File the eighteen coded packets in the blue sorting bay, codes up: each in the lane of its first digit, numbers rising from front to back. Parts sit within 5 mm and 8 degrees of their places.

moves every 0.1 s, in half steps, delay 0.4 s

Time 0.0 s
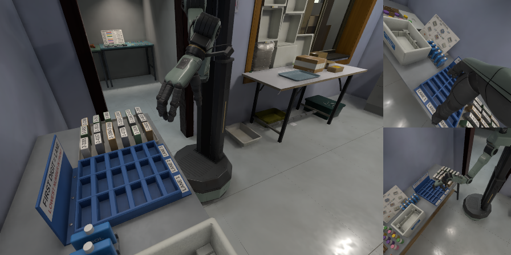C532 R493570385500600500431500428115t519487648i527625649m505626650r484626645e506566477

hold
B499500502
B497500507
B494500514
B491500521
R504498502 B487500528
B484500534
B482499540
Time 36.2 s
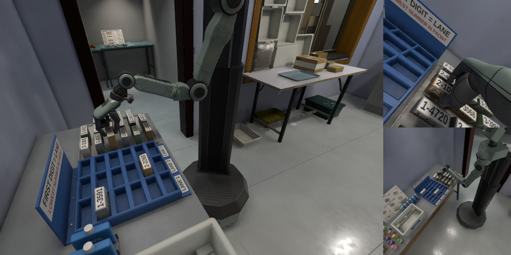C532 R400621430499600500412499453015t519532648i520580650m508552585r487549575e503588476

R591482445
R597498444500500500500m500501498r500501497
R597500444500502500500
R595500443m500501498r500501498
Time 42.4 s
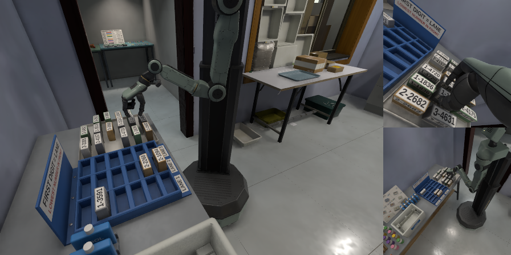C532 R421614462493600497410492457022t520528648i520585650m508553589r487549579e529594487

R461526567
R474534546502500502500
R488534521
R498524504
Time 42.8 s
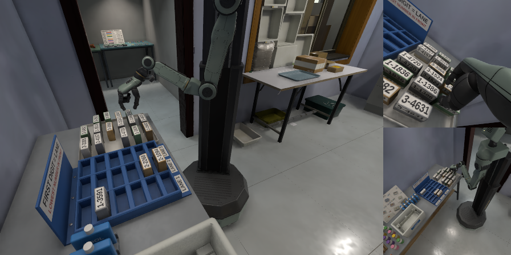C532 R408615483491599495410490457022t520528648i520585650m508553589r487549579e516592491

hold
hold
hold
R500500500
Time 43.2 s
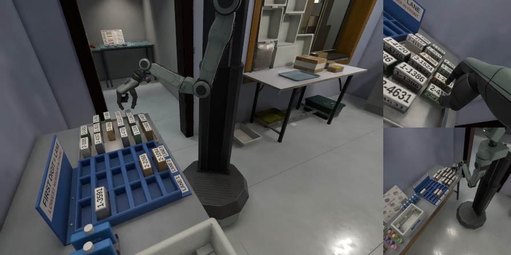C532 R403621492491599495411490456022t520528648i520585650m508553589r487549579e513591493

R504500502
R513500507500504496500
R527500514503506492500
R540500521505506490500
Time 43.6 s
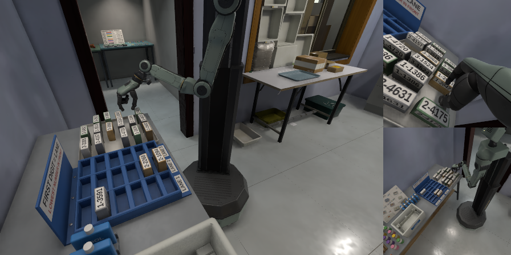C532 R403622492490599496410490457022t520528648i520585650m508553589r487549579e514592493

R544500526503506492500
R535502519
R521504510500500498500
R510502505
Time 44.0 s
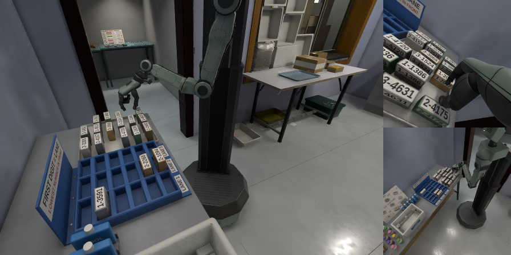C532 R407622494494600497409493459022t520528648i520585650m508553589r487549579e517592492

hold
hold
R504500502
R508502505502500498500
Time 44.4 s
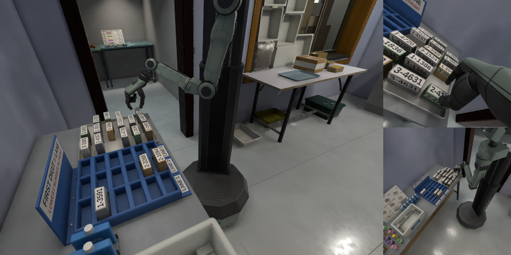C532 R414622498496600498408496461022t520528648i520585650m508553589r487549579e521593492

R508506503
R502512500
R500520500
R500524500
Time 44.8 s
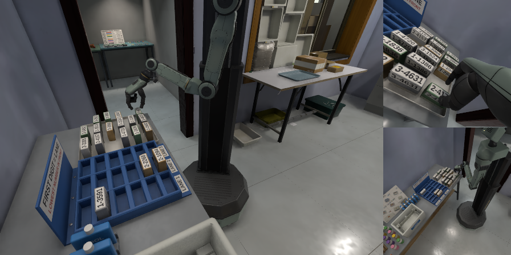C532 R414623498497600498408496461022t520528648i520585650m508553589r487549579e521593492

R500524500
R500522500
R500516500
R500512500
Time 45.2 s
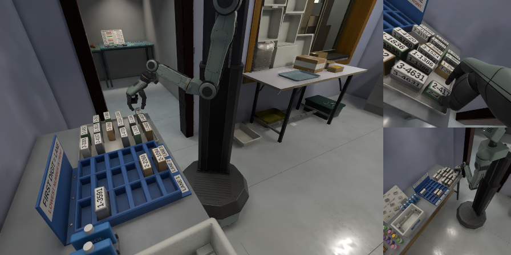C532 R415625498497600499408497461022t520528648i520585650m508553589r487549579e522593492

hold
hold
hold
Rt500503500i500496500
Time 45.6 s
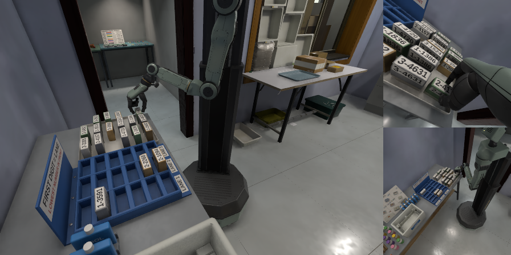C532 R415630498497600499408497461022t520528648i520585650m508553589r487549579e523593491

Rt500504500i500495500
Rt500504500i500495500
Rt499500500i501495500
Rt500503499i500496499
Rt501509498i501491497m500500497r500500497
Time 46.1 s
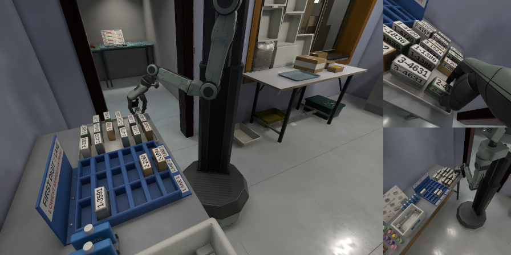C532 R415631498497600499408497461019t520529648i520583650m508553589r487549579e523593491

Rt502515497i502487496m500500496
Rt501515497i502487497r500500496
Rt501515497i502487497m500500496r500500497
Rm500500496r500500497
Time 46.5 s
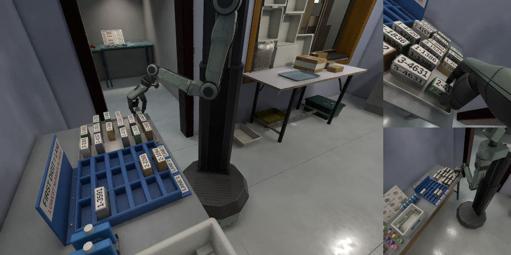C532 R415631498497600499408497461017t519530648i520580650m508553589r487549579e523593491

Ri502486496m500500496r500500497
Rm500500496r500501497
R500490500m500500496r500501497
R500472500
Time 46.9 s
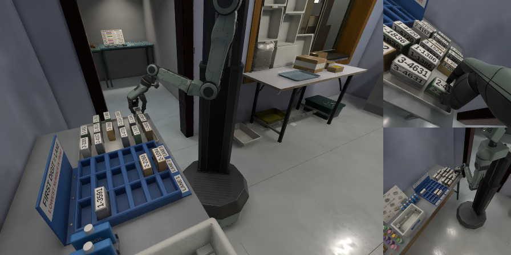C532 R415631498497600499408497461015t520532648i521579650m508553584r487549574e523593491

R500444500m500501497r500501497
R500414500
R498398494
R497396486r500501499
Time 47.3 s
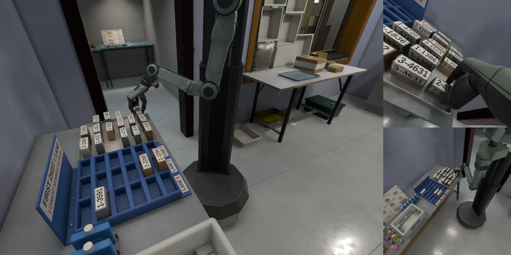C532 R415629498497600499408497461015t520532648i521579650m508553579r487550571e523593491

R495420459
R492462421
R490490397498498500500
R489498391
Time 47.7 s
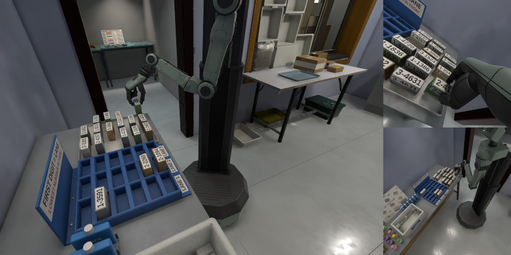C532 R415611497497600499408497461016t520532648i521579650m508554576r487550568e516592493

R489500391500498500500
R489500391
R488498393
R489498391498498500500
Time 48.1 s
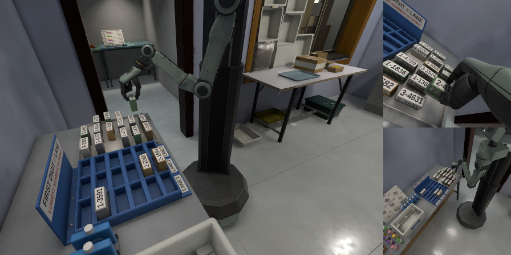C532 R414603483497600499408497461016t520532648i521579650m508554576r487551567e514592490

R489500391
R489500391498498502500
R488500393
R488498393498498502500
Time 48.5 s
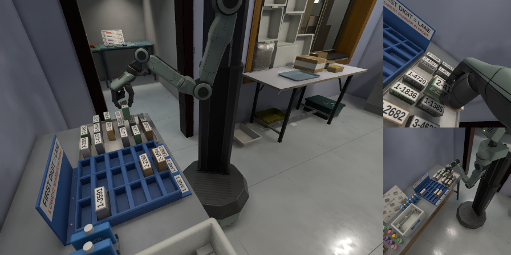C532 R411603456498600500408498460016t520532648i521579650m508554576r487551567e510591483

R488498393
R489498391
R489498391498498500500t502515496
R488500393
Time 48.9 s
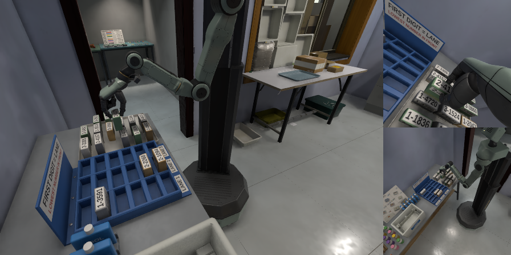C532 R408603432498600499409498459016t520532648i521579650m508554576r487551567e504588474

R488500393500498502500
R488498393
R488498393498498502500
R488498393
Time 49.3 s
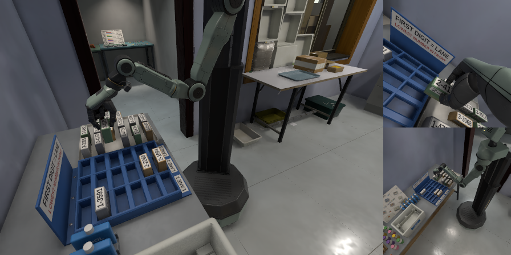C532 R405603411498600499409498458016t520532648i521579650m508554576r487551567e499585466

R488502393
R486508393
R489526411
R492552443
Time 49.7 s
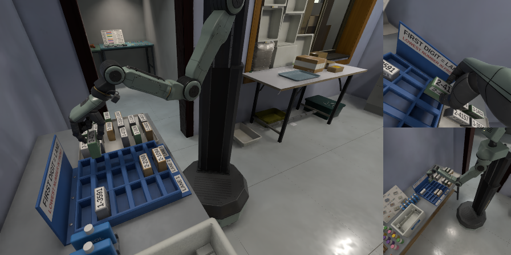C532 R402603384498600499410498456016t520532648i521579650m508554576r487551567e491576450

R496562474
R499548492
R498528500
hold
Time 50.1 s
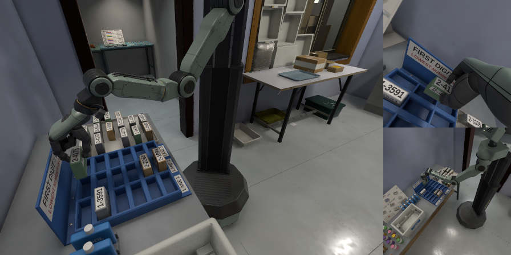C532 R400606364498600500410498456016t520532648i521579650m508554576r487551567e487568440

hold
R500500502
hold
hold
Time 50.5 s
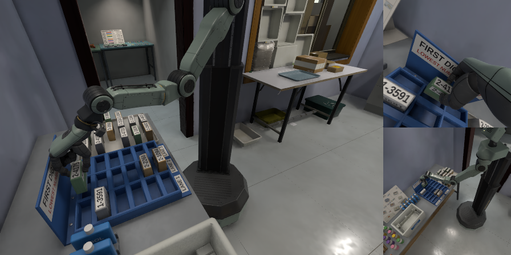C532 R400616360497600499410497456016t520532648i521579650m508554576r487551567e487567439

R500504502
R500514504502500498500
R500526502
R498536500
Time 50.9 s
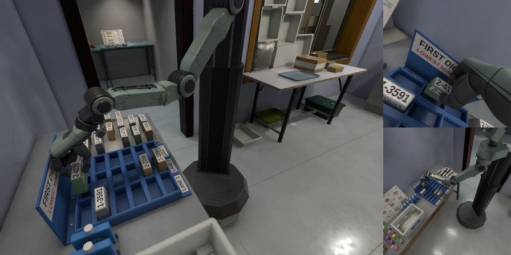C532 R400617361497600499410497456016t520532648i521579650m508554576r487551567e487568439

R500542500
R500542500
R502532500
R502522500
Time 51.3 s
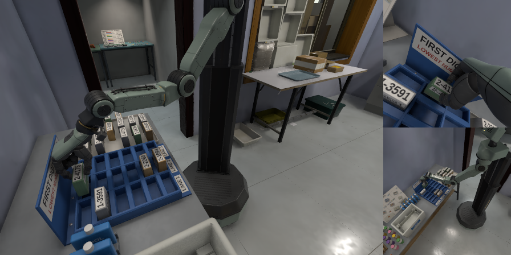C532 R399622361498600500410498456016t520532648i521579650m508554576r487551567e487567439

hold
R500502502
hold
R500500500
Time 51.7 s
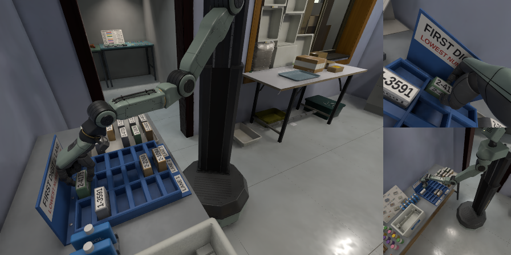C532 R399629361498600500410498456016t520532648i521579650m508554576r487551567e487567439

Rt501511498i501490498
Rt500504499i500497499
Rt500499500i500501500
hold
Rt500499500
Rt500499500i500501500
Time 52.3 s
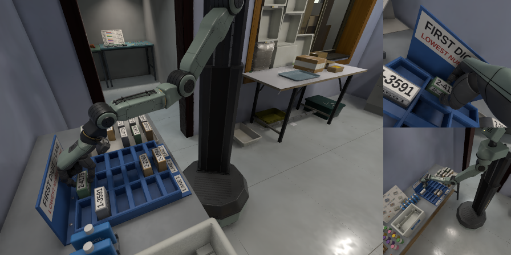C532 R399630361498600500410498456017t520531648i520580650m508554576r487551567e487567439

Rt500498500i500502500
Rt500498500
R500496500m500499502r500499502
R500480500i500501500m500499507r500498506
R500462504r500499506
R494444524i499501500m499500507r500499507
R490438547m499500507r500499506
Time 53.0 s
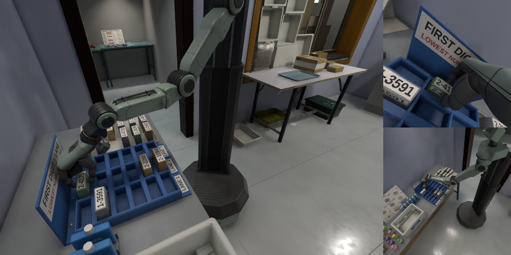C532 R399630361498600500410498456021t520528648i520583650m508554576r487551568e487567439

R484460575m500500503r500499505
R478488599500498500500m500500503
R477502609m500500502
R477502609
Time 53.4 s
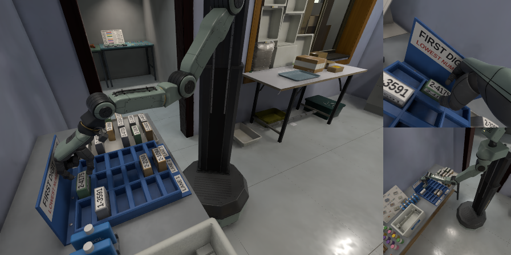C532 R398619366498600499410497456022t520528648i520585650m508552586r487549577e488570442

R477500607
R477500607500498500500
R477502607
R478502603
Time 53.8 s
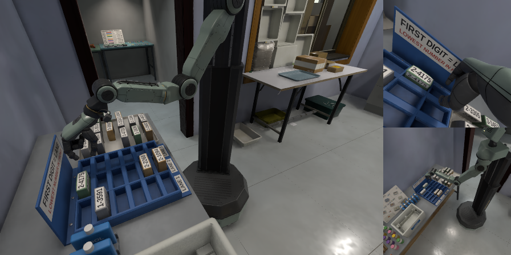C532 R394617388497600499410497456022t520528648i520585650m508552589r487548579e490577455

R478506595
R482512581
R490522553
R496522526
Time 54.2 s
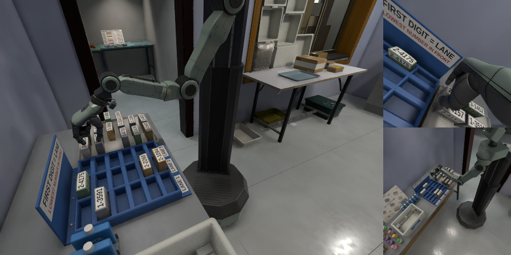C532 R390617409497600498411496455022t520528648i520585650m508552589r487548579e491581464

R497514508
hold
R500500500
hold
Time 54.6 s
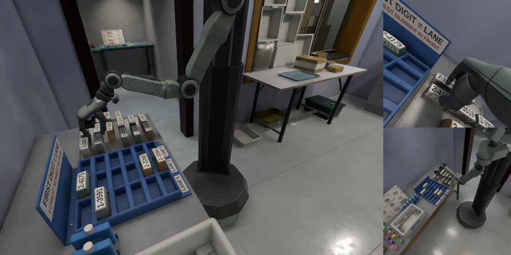C532 R387621424497600498411497455022t520528648i520585650m508552589r487548579e492583471

R502502500
R502508500500498500500
R500516500
R500522500
R500526500
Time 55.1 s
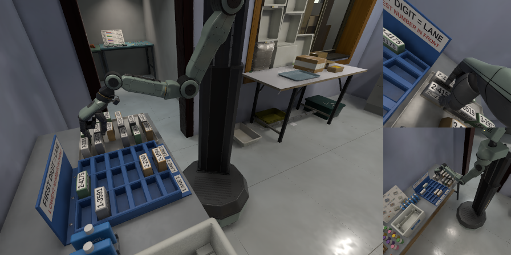C532 R386622424497600499411497455022t520528648i520585650m508552589r487548579e492583471

R502522500
R502516500
hold
hold
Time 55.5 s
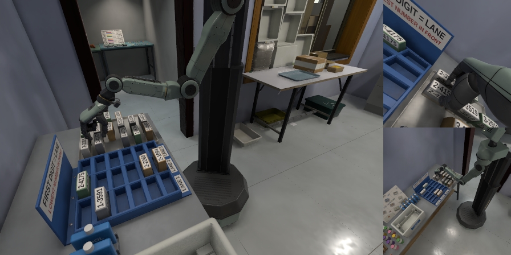C532 R386626424497600499411497454022t520528648i520585650m508552589r487548579e493583472

hold
R500502500t500503500i501496500
R500504500t500504500i501495500
R500506500t500504500i501495500
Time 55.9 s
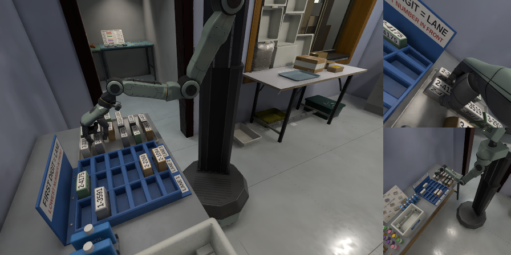C532 R387628424497600499411497454022t520528648i520585650m508552589r487548579e493583472

R500506500t500504500i500498500
Rt500502500i500496499
R500498500t500507498i501490497m500500497r500500497
R500482500t501513497i502485496m500500496r500500496
R500458500t501514496m500500496
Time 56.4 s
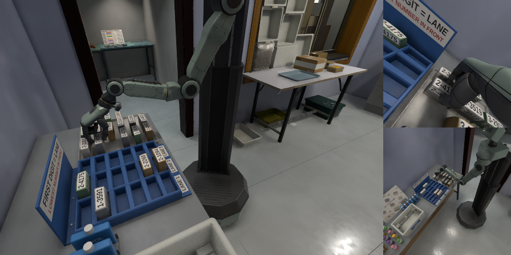C532 R386629424497600499411497454017t520531649i521582650m508552589r487548579e493583472

R500426500t501515497i502486497m500500496r500500497
R502406494m500500496r500500497
R514408471m500500496r500500497
R525424444m500500496r500501497
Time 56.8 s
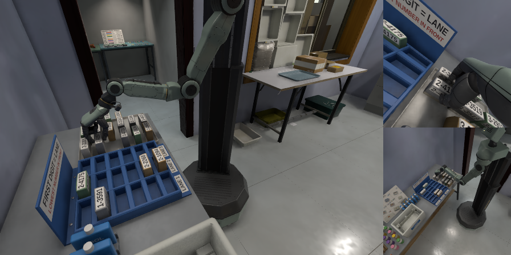C532 R387628424497600499411497454016t520531648i521579649m508552586r487549577e493583472

R534456420t502514496m500500496r500501497
R544484405500502500500
R546496399m500501497r500501497
R546498399
